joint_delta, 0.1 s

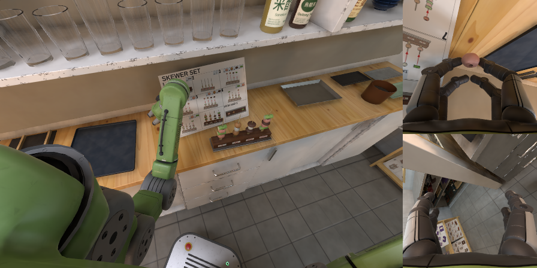R joints 47 -12 45 91 83 131 -17, 215 -616 101, -44 -61 -66, -1 74 -68, 126, tips 18 -74 147, 18 74 147, -18 74 147, -18 -74 147. L joints 5 2 38 98 85 149 68, 518 366 143, 26 53 -80, -91 42 -2, 25, tips 18 21 146, 18 -20 146, -18 -8 142, -18 9 142. Torso joints 677. Base. Head 19 52. Camera 103 24 666, 58 20 -79, 33 -94 0

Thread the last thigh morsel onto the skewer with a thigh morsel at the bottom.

Rt500500500i500500500m500500500r500500500 L422496562468454550437485t500490497i500514495m500500500r500500499 B500500500 E500500
